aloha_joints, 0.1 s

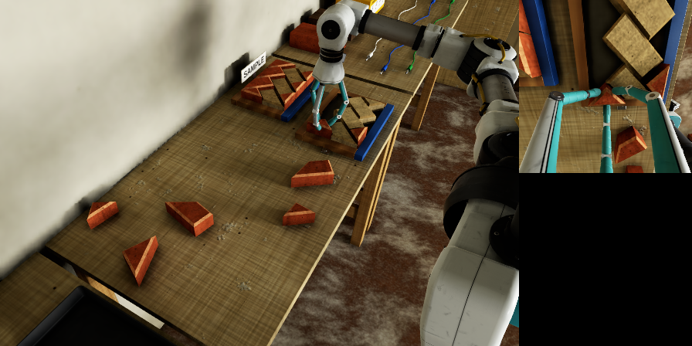R joints 92 75 -77 86 -92 96 36, 542 -468 56, 0 2 -100, -90 43 1, 28, tips 0 -17 199, 18 11 200, -18 13 200. Torso joints 233. Base. Camera 110 427 774, 43 -59 -69, -81 -59 0
[1.610, 1.303, -1.346, 1.493, -1.601, 1.677, 0.629, 0.16, 0.000, -0.017, 0.199, 0.018, 0.011, 0.200, -0.018, 0.013, 0.200, 0.233, 0.000, 0.000, 0.000]

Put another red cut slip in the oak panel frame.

[1.620, 1.301, -1.340, 1.492, -1.600, 1.696, 0.630, 0.07, 0.000, -0.004, 0.195, 0.005, 0.002, 0.195, -0.002, 0.000, 0.194, 0.233, 0.000, 0.000, 0.000]
